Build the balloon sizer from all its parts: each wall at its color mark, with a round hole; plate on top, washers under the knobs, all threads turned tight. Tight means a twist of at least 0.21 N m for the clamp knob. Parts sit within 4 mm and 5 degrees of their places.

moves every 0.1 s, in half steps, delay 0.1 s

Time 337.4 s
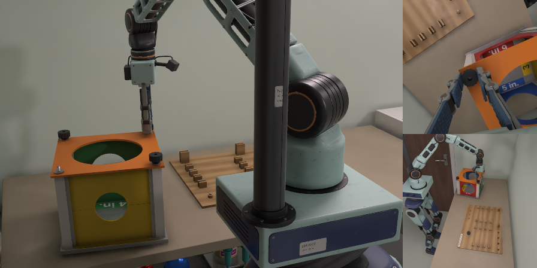C520 R459617596501600500501500400030e497509527

R500500500500504500514
hold
hold
hold
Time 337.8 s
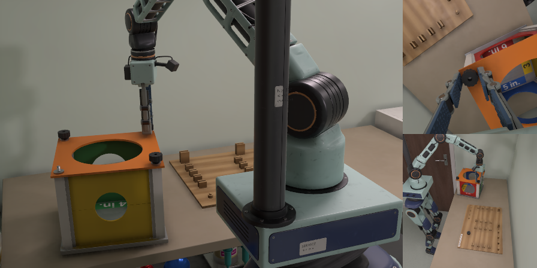C520 R459617596501600500499500400040e496509526

hold
hold
R501478498
R504456497500498500500
R519450494500496500500
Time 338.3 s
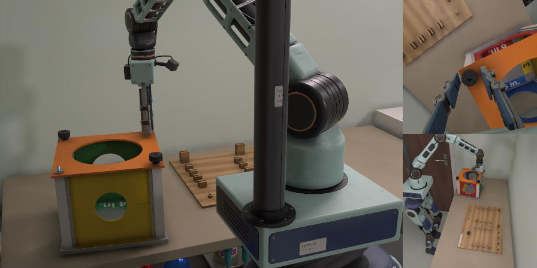C520 R459616596501600500499500400044e497509526

R540460491500494500500
R571478497500486500500
R595498507500478500500
R606516520498470499500
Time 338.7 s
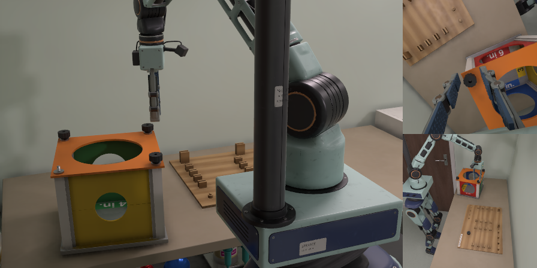C520 R467607595501600501505501400044e503502522

R609526528501466498506
R608534529501462498500
R606538529500460500500
R605540532500458500500
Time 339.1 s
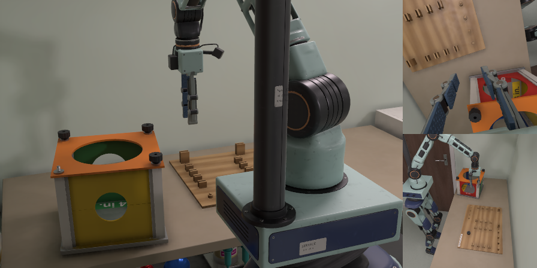C520 R491612600501600501530501404050e513499526

R604542534501456498500
R604546534501454498500
R601546535500454500500
R601546535500454500500
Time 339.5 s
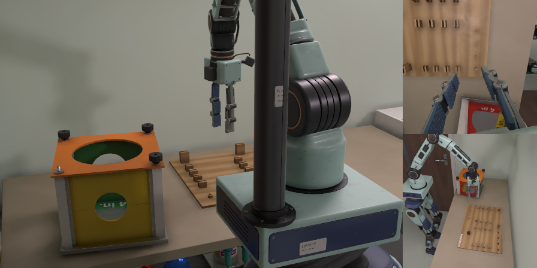C520 R514622607501600501559500419050e523501535

R601548535501454498500
R601548535503454499500
R599550534502454501500
R599550534502452501500
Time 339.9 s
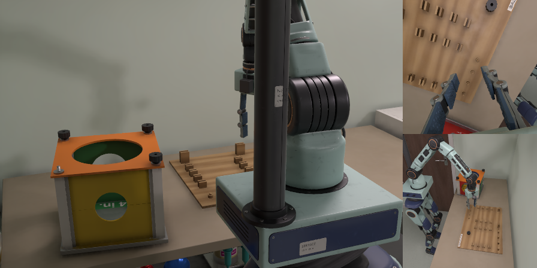C520 R536632614500600500583500445050e534507545

R600552532501452498500
R598552531501452498500
R595552529503454499500
R583546526503460499500
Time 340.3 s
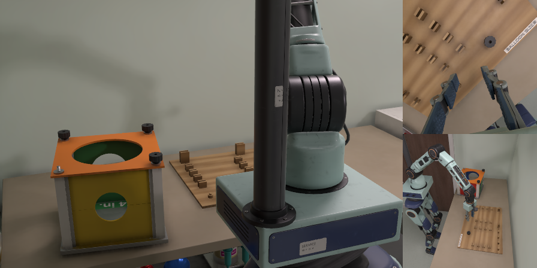C520 R557644621500600500598500478050e548516555

R568538521501466498500
R548528515501476498500
R531518509502486501500
R514508503502494501500
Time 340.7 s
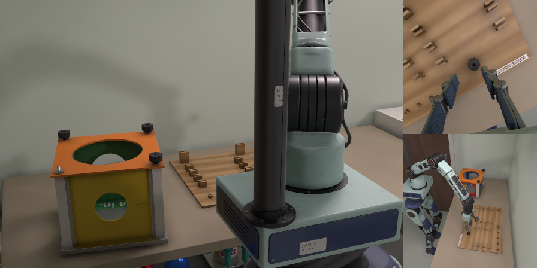C520 R573653625500600500600500504050e559525560

hold
hold
hold
R499522502500498500500
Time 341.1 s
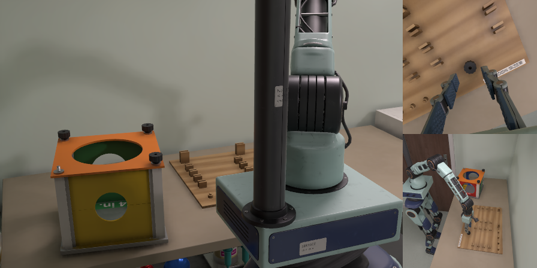C520 R574654626500600500600500507050e561526560

R500546504
R501558503499498497500
R502554501
R499540502
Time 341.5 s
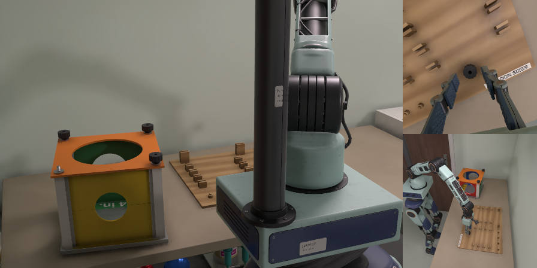C520 R575662626500600500600500508050e561531563

R500528500
R500514500
hold
hold
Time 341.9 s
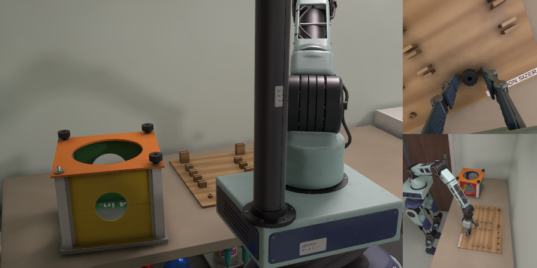C520 R575668626501600500600499508050e561536565

R498500499500500500460
R498500499500500500460
R500500500500500500460
R500500500500500500460
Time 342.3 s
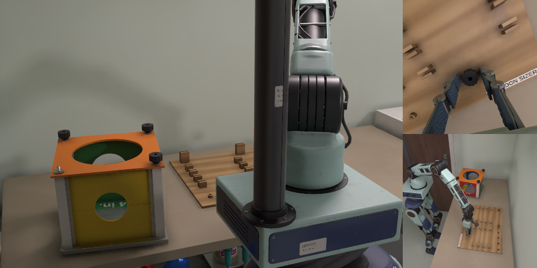C520 R574668626501600500600499508037e561535565

R500500500500500500469
hold
hold
hold
R500474491500498500500
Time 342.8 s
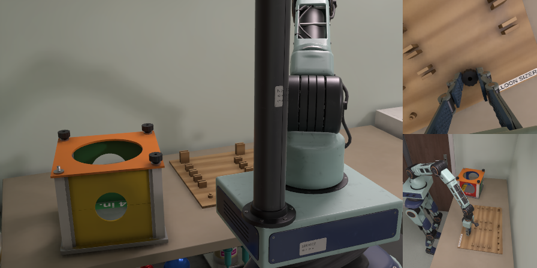C520 R574668626501600500600499508030e561535565

R497448479500494500500
R483424458500486500500
R469416442499474502500
R454412435498462499500
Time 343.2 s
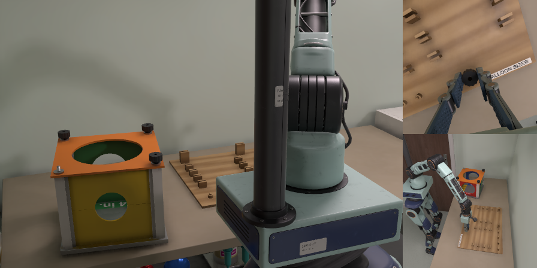C520 R572656620501600501599499516030e560525560

R444416434498454499500
R435424434496448498500
R430428434496442498500
R425434436498438499500
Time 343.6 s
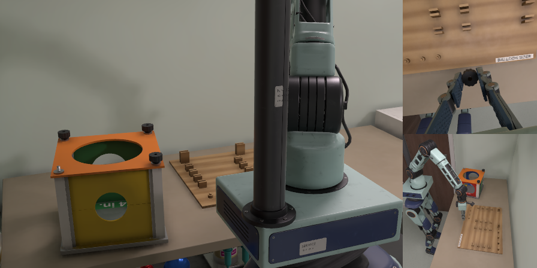C520 R559638606501600501587498549030e556506546

R424438437497438501500
R421444438497436501500
R420450440498436499500
R419454442498436499500
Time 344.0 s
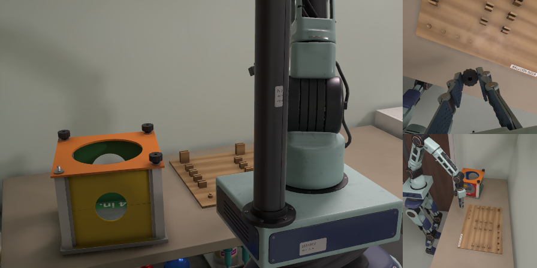C520 R543625592501600501555498583030e552495530

R419456444497436501500
R418460445497436501500
R417466447498438499500
R416470449500438500500
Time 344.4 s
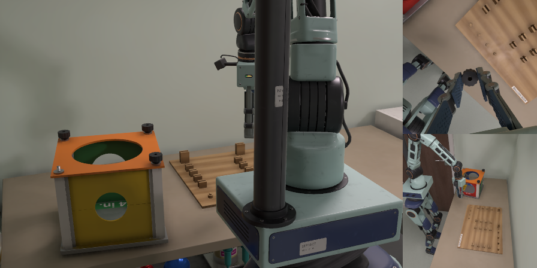C520 R525616580500600501510499599030e547488518

R416472449499438502500
R416474449497438501500
R415478451498438499500
R414480453500436500500
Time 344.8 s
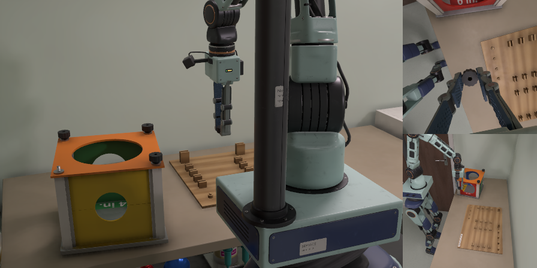C520 R507610569500600501464499593030e543486510

R414482453499436502500
R415484455499438502500
R413488454499438502500
R413492454500438500500
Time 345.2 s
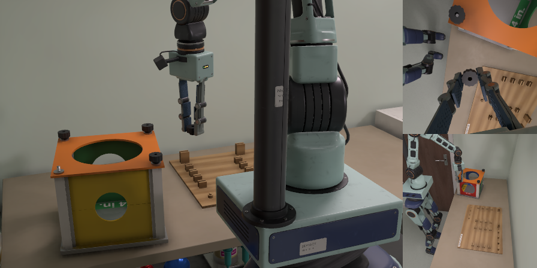C520 R488606559500600501425499566030e540485508

R412492456500438500500
R414494457499438502500e481514538
R416496458497440501500e479518543
R413498459499438502500
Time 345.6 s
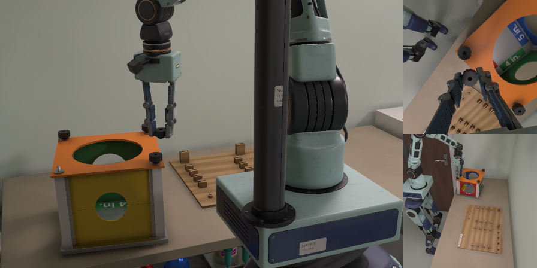C520 R469605550500600500403499524030e536487513

R411502460499438502500
R412504461499438502500
R412504461499438502500
R412506461501438503500
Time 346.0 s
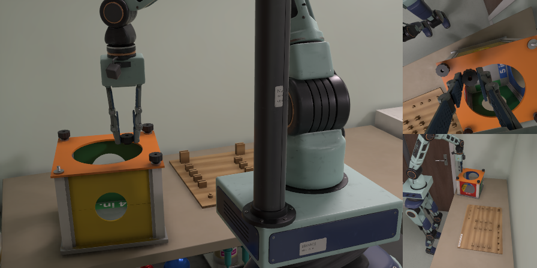C520 R450605541500600499403500477030e527493523

R414508462502438501500
R413510463502438501500
R416512467499442502500
R426512470499448502500
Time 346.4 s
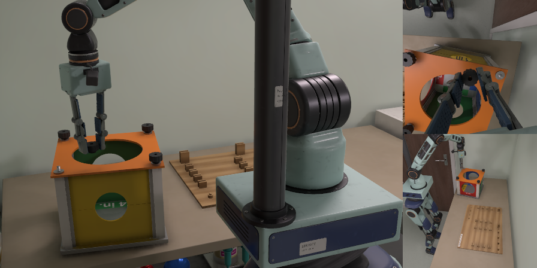C520 R431607533500600499424500435030e514502531

R438510476501456503500
R455506482501468503500
R474504489499480502500
R489502495
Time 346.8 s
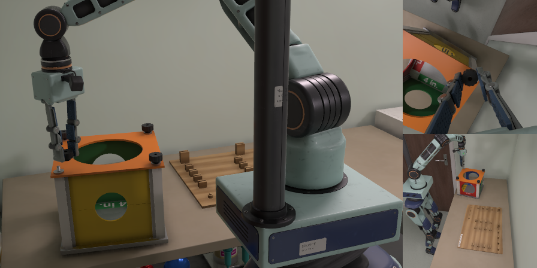C520 R419609528500600499447499415030e503511534

hold
R500500500
hold
R496502503
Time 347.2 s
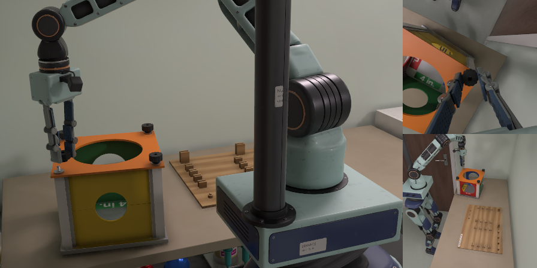C520 R418610528500600499448499414030e502512535

R486506511
R475514519502498501500
R478518518
R487516509
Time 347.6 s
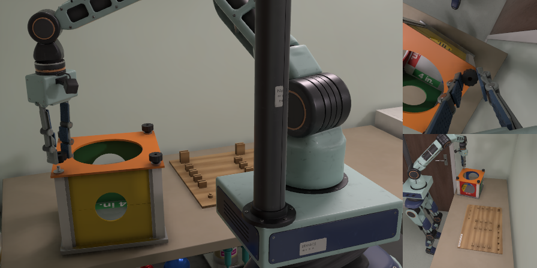C520 R414612530500600499449499414030e499514536

R496510503
hold
hold
hold
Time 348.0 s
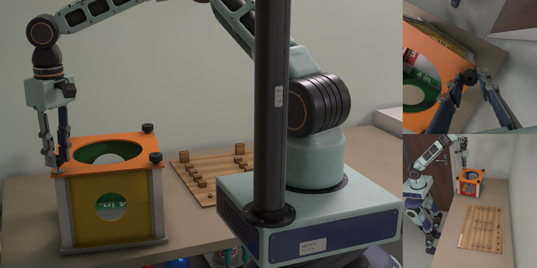C520 R413614531499600499449499414030e498516536

R500500500500506500500
R500500500500538500500
R498502499498574499500
R499502497498588499500
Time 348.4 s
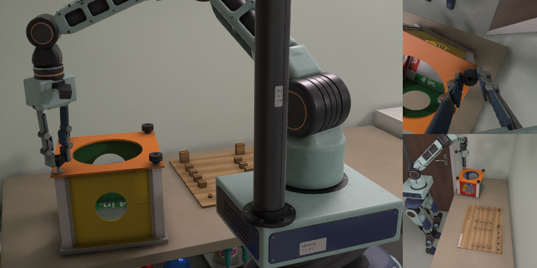C520 R413614531499600500433499426030e498515535

R500504500498592499500
R501504498498592499500
R501504498498592499500
R500502500500590500500
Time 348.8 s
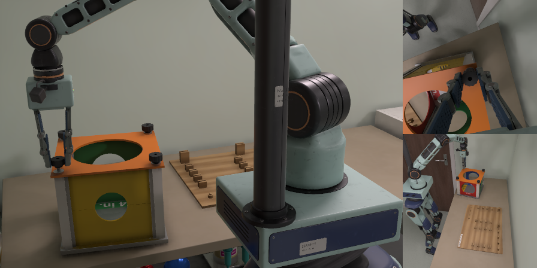C520 R413615531500600499401500486030e496512530

R500504500498592499500
R500504500498592499500
R501504498498592499500
R501502498499592497500
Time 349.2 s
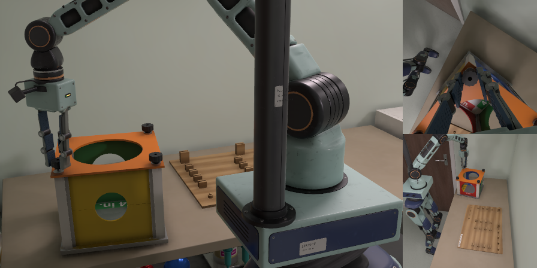C520 R413616531499600499415500552030e495510525

R501502498499590497500
R502504496498592499500
R504504497498592499500
R502502496498592499500
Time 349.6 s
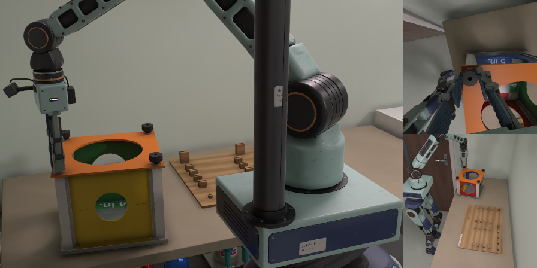C520 R413616531499600500468500595030e493508519

R502504496496592498500
R503504495496592498500
R503504495496592498500
R503504495496592498500
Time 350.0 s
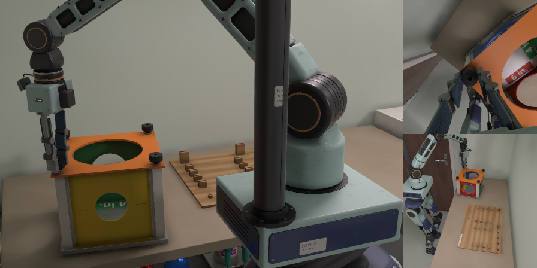C520 R413616532499600500536500593030e491507514

R501504494494592499500
R501506494496592500500
R501504494496592498500
R501504494496590498500
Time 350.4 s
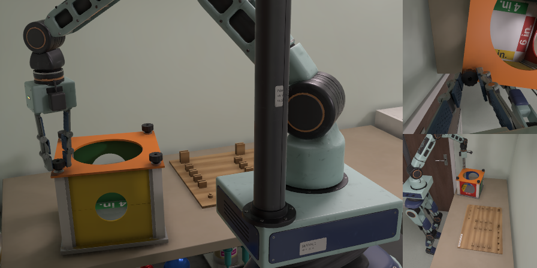C520 R413616532499600500588501548030e490506509

R500504491496590500500
R500504491496592498500
R499504493496592498500
R499506493496592498500
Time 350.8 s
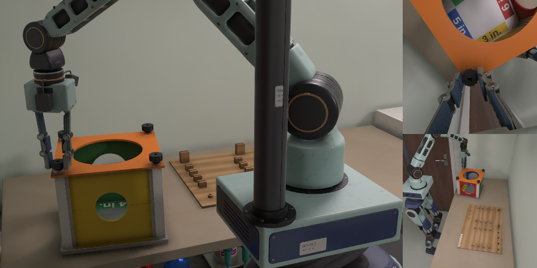C520 R413616532499600500598501480030e488506504

R499506493496590498500
R497504492496590498500
R497506492496592498500
R497506492496590498500
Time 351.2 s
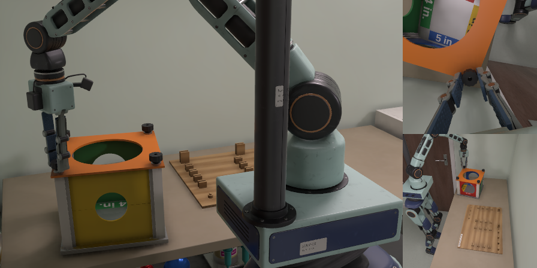C520 R414616532499600500563501422030e486506500

R497504492496592498500
R497504492496592498500
R496506494496590498500
R496506494496570498500
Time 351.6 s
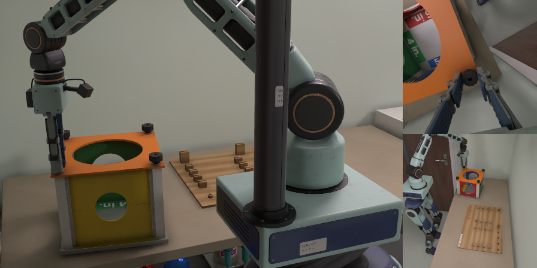C520 R414616532499600501499501400030e484507494

R498506495496534500500
hold
hold
R500500500500500500500
hold
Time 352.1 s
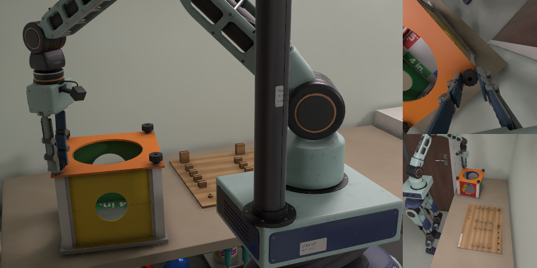C520 R414616532499600501475501403030e483507492

hold
hold
R499502497498450499510
R498504495498400499500
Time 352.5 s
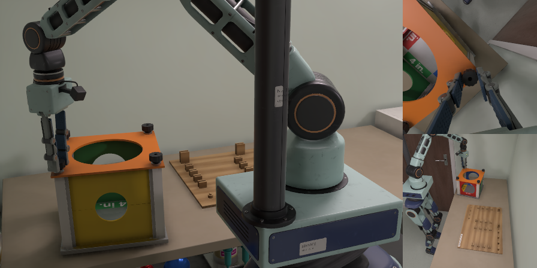C520 R414616532499600501479501402030e483507492

R498504495500382500500
R499502497503382499500
R500500500501382498500
R499500502501384498500
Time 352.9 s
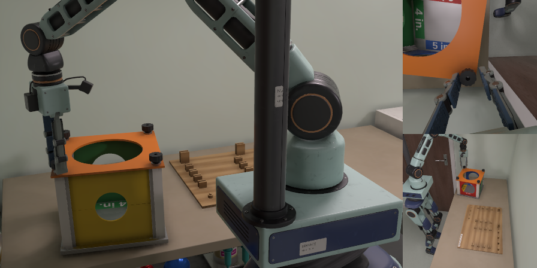C520 R413617531501600501562500421040e485507498

R501500503502384501500
R502500501502384501500
R500498500501382498500
R500498500501384498500
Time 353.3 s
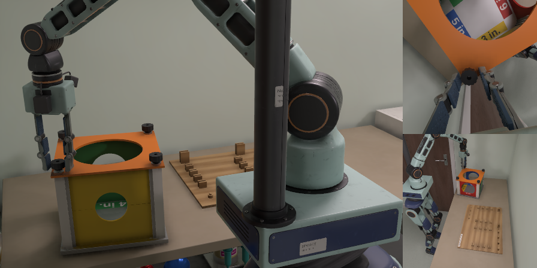C520 R414617531501600502600500498040e487506503

R500500500503384499500
R500500500502382501500
R500500500501384498500
R501500503501382498500
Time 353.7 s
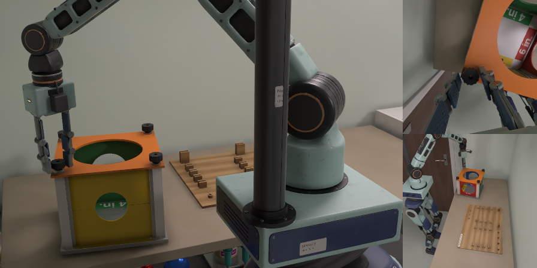C520 R413616531500600502565498576040e490506509

R499500502503384499500
R500500500503384499500
R500500500501384498500
R500500500501382498500
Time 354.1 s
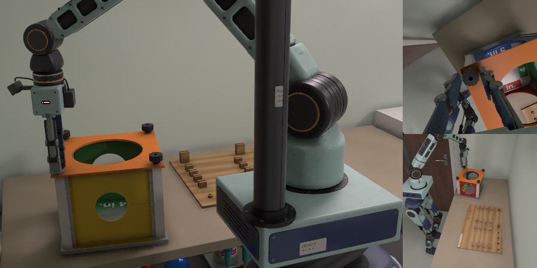C520 R413616531499600502483497598040e492507515

R500500500501382498500
R500500500503384499500
R499500502502384501500
R502500501501384498500
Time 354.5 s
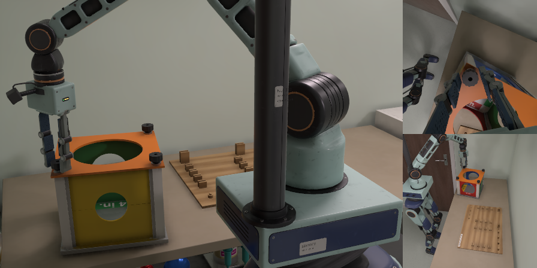C520 R413616531498600502413497548040e494508522

R502500501501384498500
R500500500503382499500
R499500502503382499500
R500500500501382498500
